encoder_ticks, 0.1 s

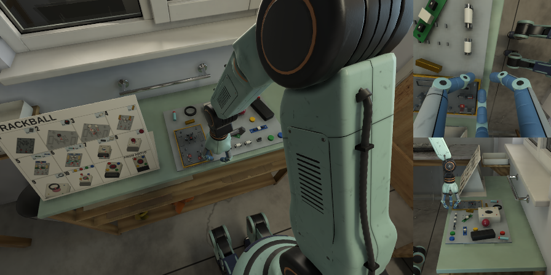R joints -8 22 125 -5 23 -144, 356 50 45, -1 -1 -100, -91 41 0, 32, tips 0 -24 147, 21 12 147, -21 12 146. Torso joints 172. Base. Head -17 57. Camera 46 189 698, 52 -16 -84, -30 -95 0
1962,2296,3471,1996,2308,404,32,0,-24,147,21,12,147,-21,12,146,172,0,0,2048,1852,2699

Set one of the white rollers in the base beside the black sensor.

1979,2297,3459,2012,2318,646,32,0,-24,147,21,12,147,-21,12,146,172,0,0,2048,1852,2699
